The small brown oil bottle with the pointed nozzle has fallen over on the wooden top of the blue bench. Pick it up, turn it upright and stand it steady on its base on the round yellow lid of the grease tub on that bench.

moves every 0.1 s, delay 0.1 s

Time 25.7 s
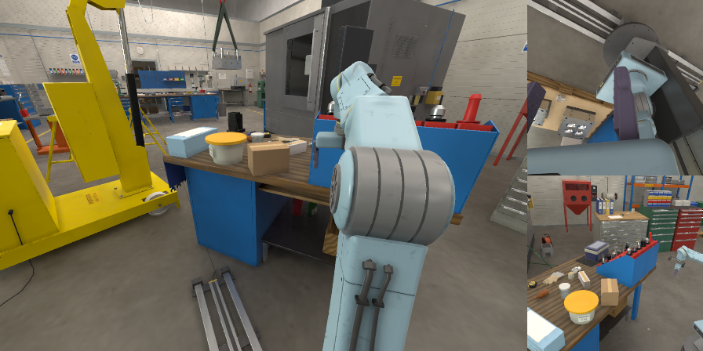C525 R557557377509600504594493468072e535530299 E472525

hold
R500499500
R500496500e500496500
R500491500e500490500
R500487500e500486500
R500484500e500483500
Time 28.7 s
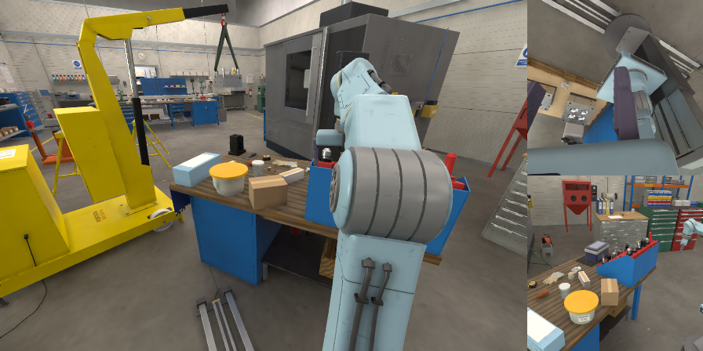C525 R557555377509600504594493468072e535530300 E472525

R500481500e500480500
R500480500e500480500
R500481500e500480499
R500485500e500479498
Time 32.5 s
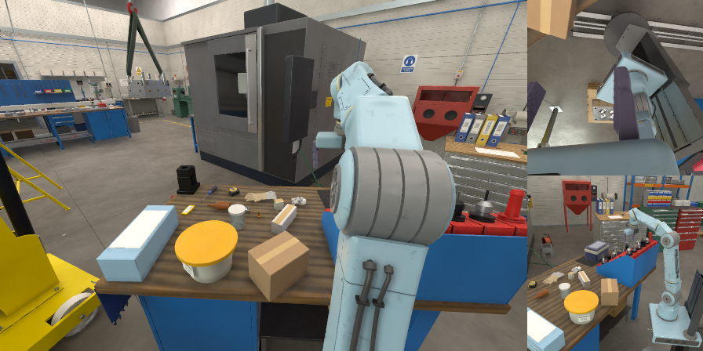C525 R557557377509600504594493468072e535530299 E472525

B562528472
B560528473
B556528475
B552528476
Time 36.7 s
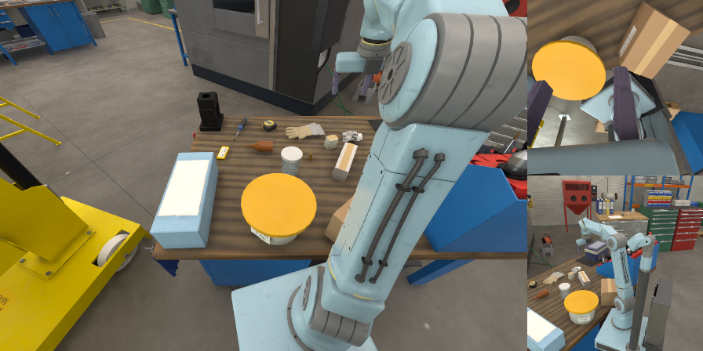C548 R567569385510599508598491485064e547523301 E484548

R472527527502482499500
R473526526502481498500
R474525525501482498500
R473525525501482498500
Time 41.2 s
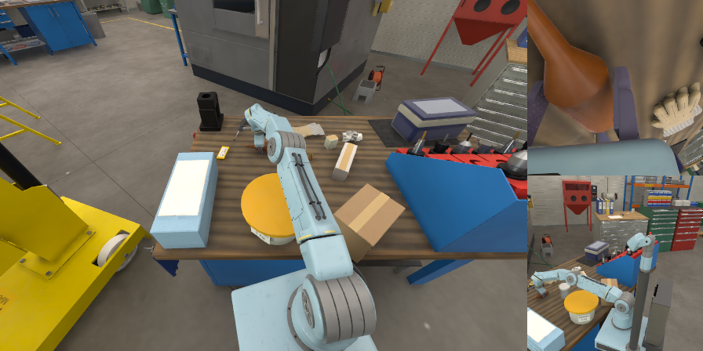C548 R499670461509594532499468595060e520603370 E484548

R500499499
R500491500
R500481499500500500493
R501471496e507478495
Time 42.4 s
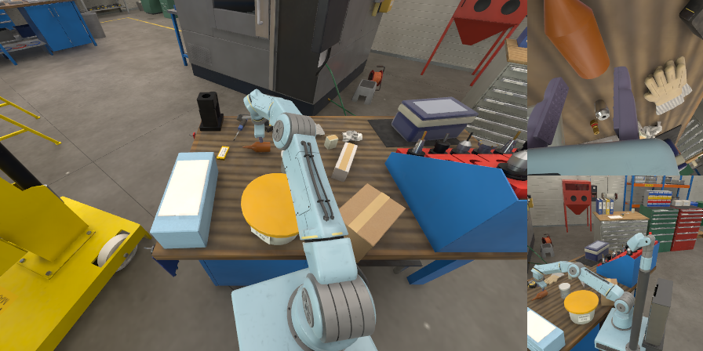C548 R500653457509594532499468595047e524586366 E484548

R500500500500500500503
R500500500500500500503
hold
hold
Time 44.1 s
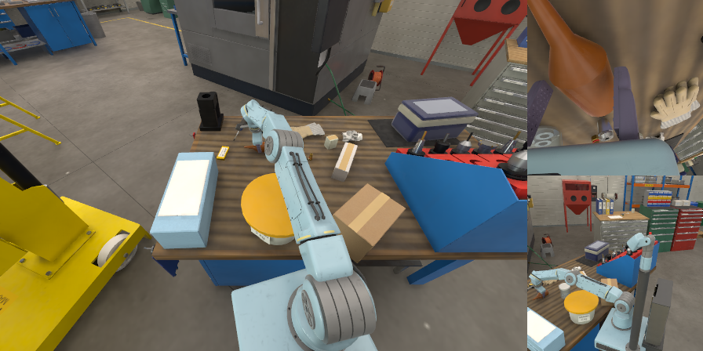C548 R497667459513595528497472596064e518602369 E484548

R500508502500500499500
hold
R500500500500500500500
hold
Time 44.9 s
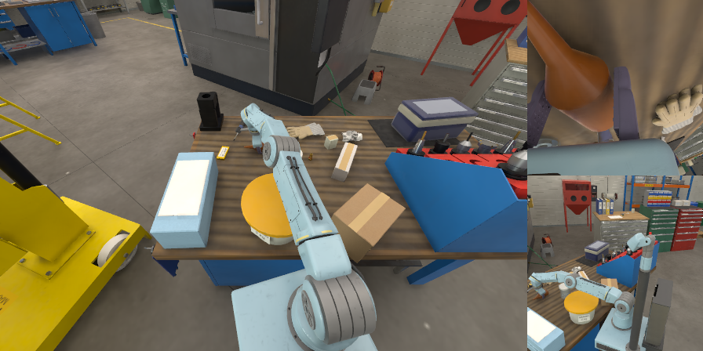C548 R497671460513595528497472596055e517607370 E484548

hold
R501496499500500500493
R501487499
R501475498
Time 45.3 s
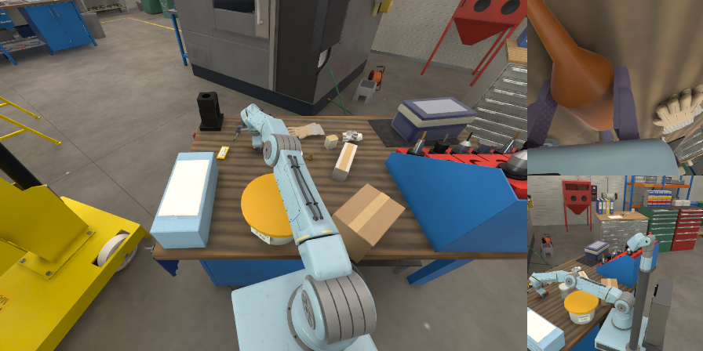C548 R497671459513595528496472596053e517605369 E484548

R501467495
R502467492
R502471490
R501482492
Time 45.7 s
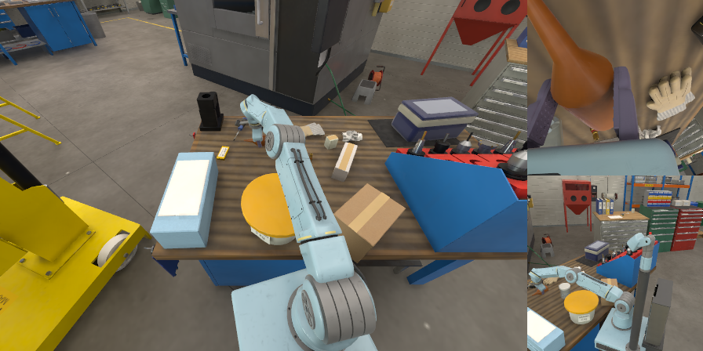C548 R498658457513595528496472596053e519594367 E484548

R500492497
hold
hold
R500497498
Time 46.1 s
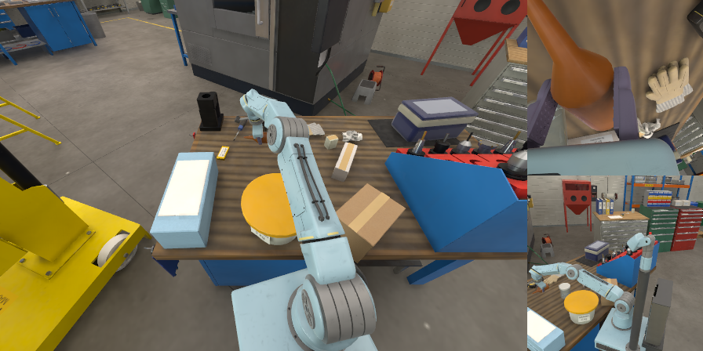C548 R498653455513595528497472596053e520589366 E484548

R501486493499500503500
R502473487499499507500e521469492
R503461481499498511500
R503455478498498513500
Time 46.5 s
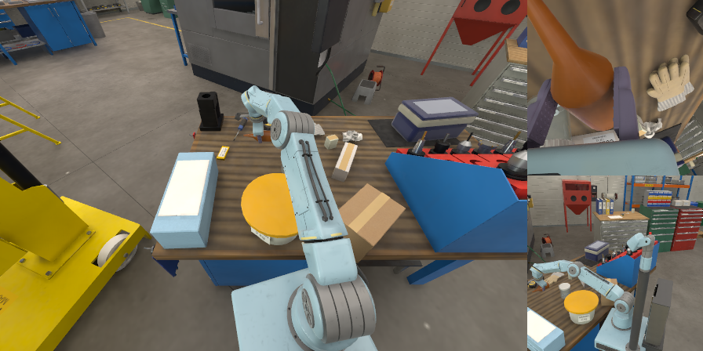C548 R499647452508596528497472596053e524582364 E484548

R503452476498498514500
R503452476498497515500
R503452476498497516500
R502452474497497517500e536472478
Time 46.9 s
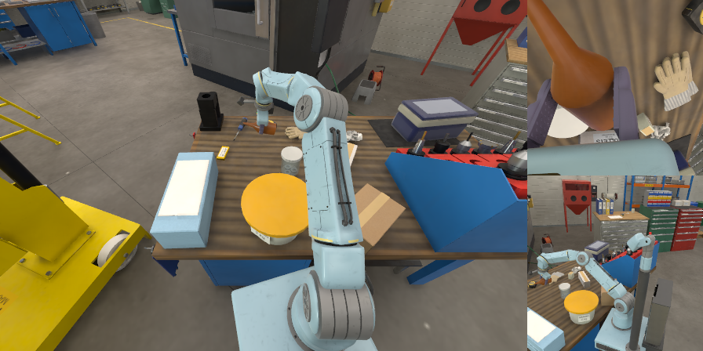C548 R500627442487596526500474597053e538563355 E484548

R503454471497497518500
R504456469497497519500
R504459465497497519500
R505463462496497518500
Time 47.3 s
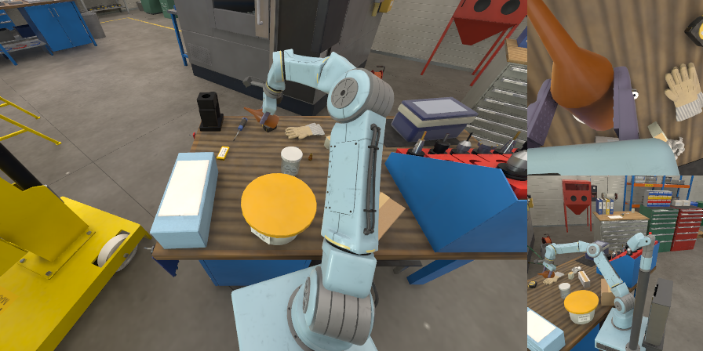C548 R501607430462590521502478597053e553551345 E484548

R505468458496496518500e537484469
R505473455497496519500e540487467
R506480452497496519500e539489466
R506485449496496519500e540492465
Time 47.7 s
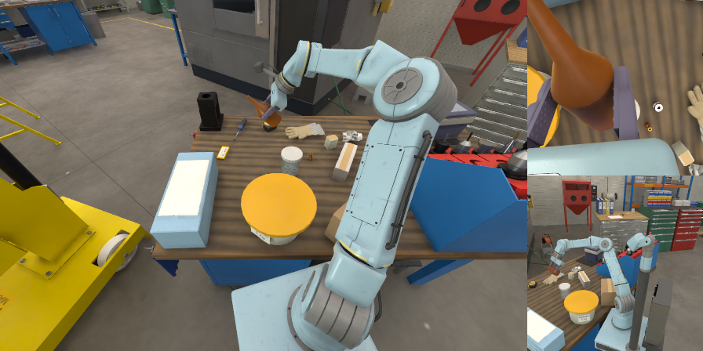C548 R503593412438577515503483598053e568543330 E484548

R507491448496496519500e541498467
R507496447496496518500e543505469
R507502447496496518500
R507508448496496518500
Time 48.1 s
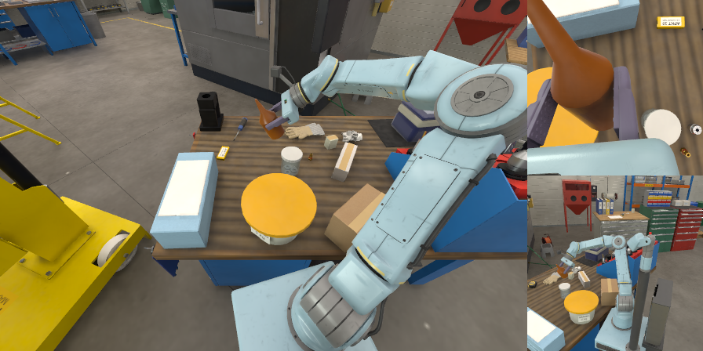C548 R506589389419558508502488599053e586541315 E484548

R507516451496496517500
R506524455496496516500e549539492
R505533462496496515500e548550502
R504539469496496514500e543557510
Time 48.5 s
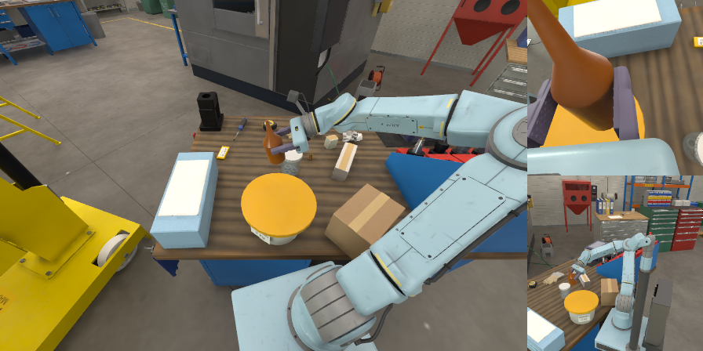C548 R508595368407537501499494600053e606552307 E484548

R503540479497497512500
R502539486498497509500
R500534492498498506500
R499529495498499503500
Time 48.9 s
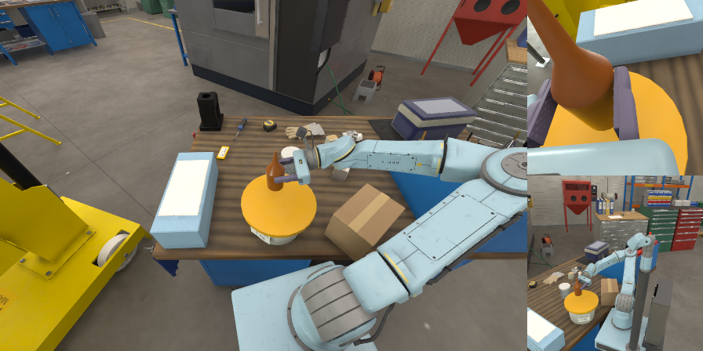C548 R509613358402520495495497600053e621577313 E484548

R501522497
R501515498500500500500
R500508499
hold
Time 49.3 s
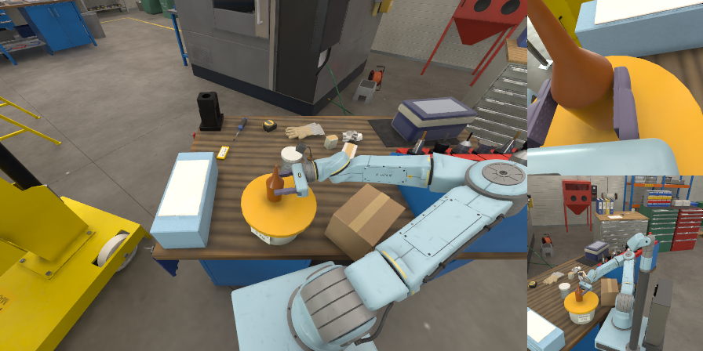C548 R510623356402517494494498600053e624586316 E484548

hold
hold
R500502501
R500505500
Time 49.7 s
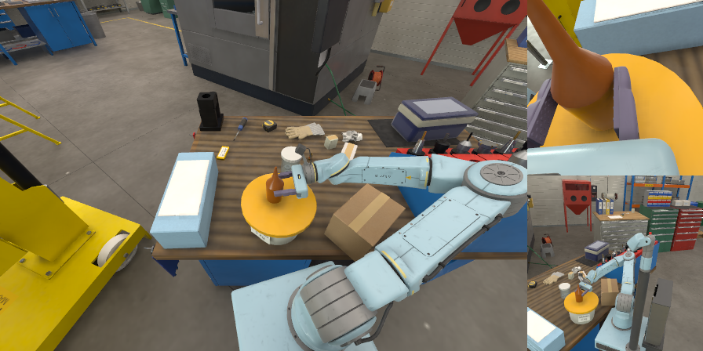C548 R509624356402517494494498600053e624587316 E484548

R500506500
R500505500500500501518
hold
hold
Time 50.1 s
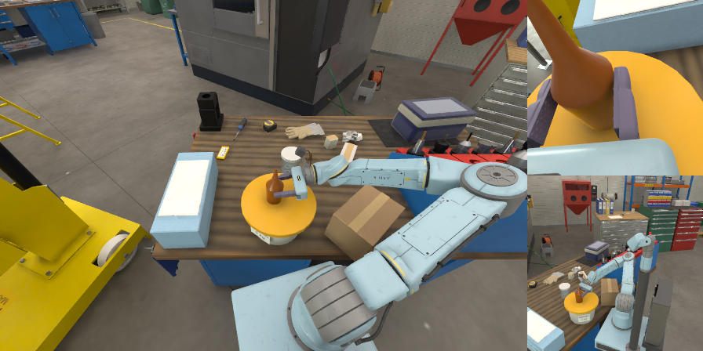C548 R509626356401516494494498600056e624589317 E484548

hold
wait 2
R501500500
R506499503
R513496507
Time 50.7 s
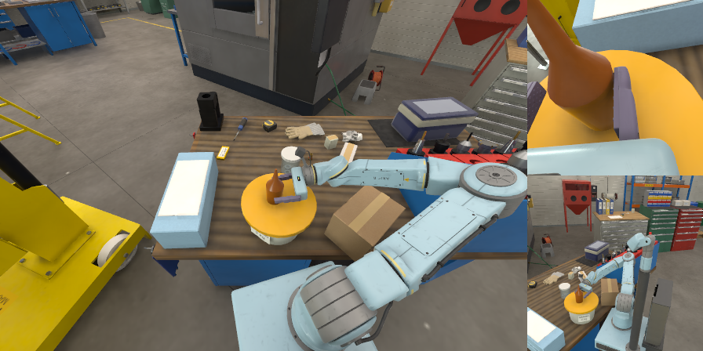C548 R510626356401516494494498600071e624589317 E484548

R522493506e505491484
R530489504e507489477
R534481503e506484472
R534474503e504481470
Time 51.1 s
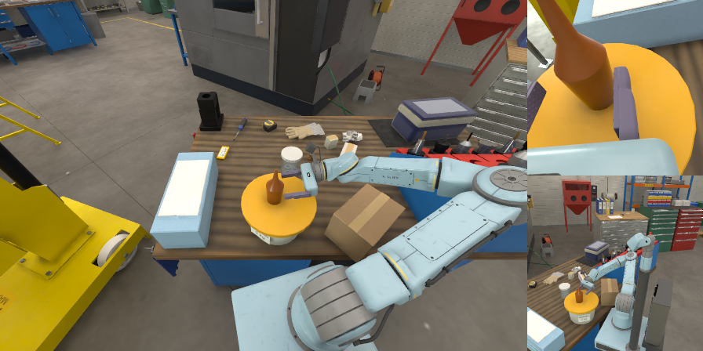C548 R519623358401516494494498600071e626586310 E484548

R529472502e502481473
R524472501e500483478
R520474501e499486482
R516478501500500500500e499490486
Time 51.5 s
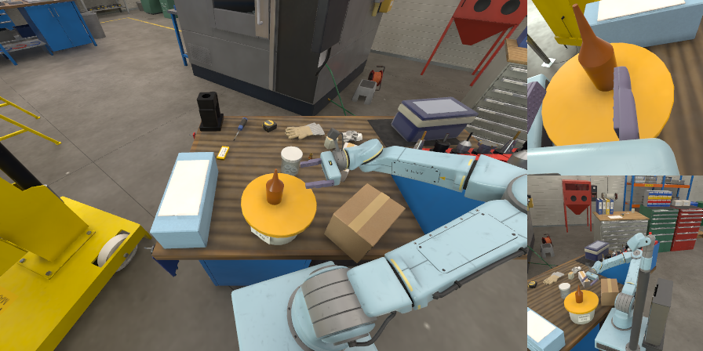C548 R532611359401516494494498600071e627577298 E484548

R510487501
hold
hold
hold
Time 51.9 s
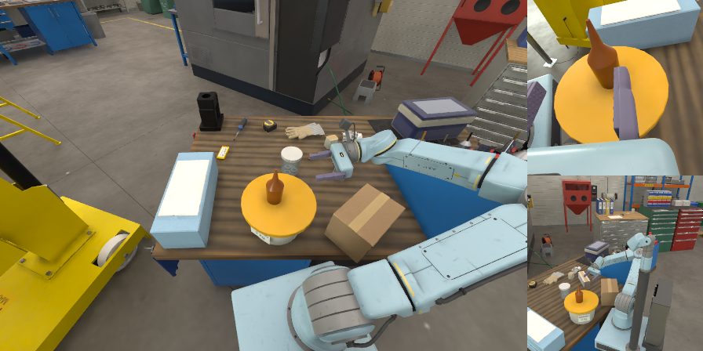C548 R537605360402516494494498600071e627574294 E484548

hold
hold
hold
hold
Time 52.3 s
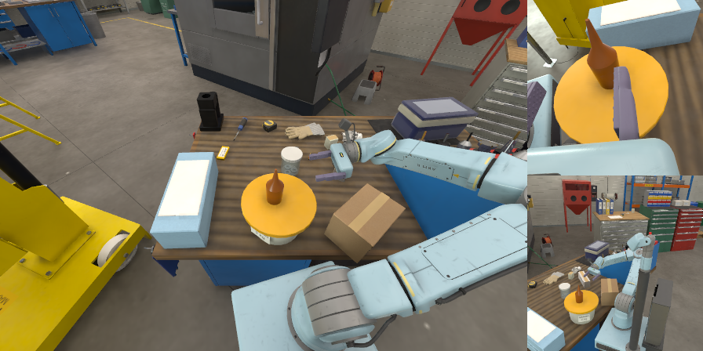C548 R537605360401516494494498600071e627574295 E484548

hold
hold
hold
hold
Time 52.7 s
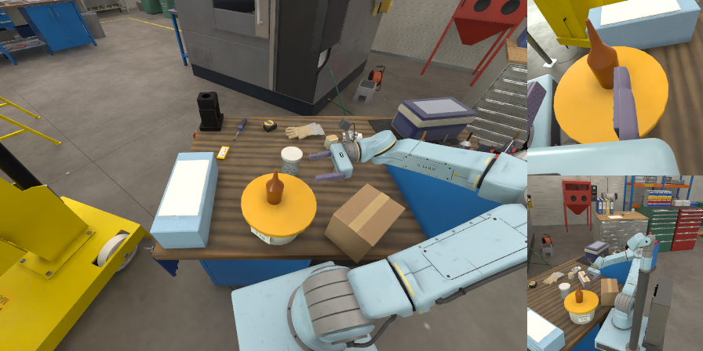C548 R537605360401516494494498600071e627574295 E484548

done
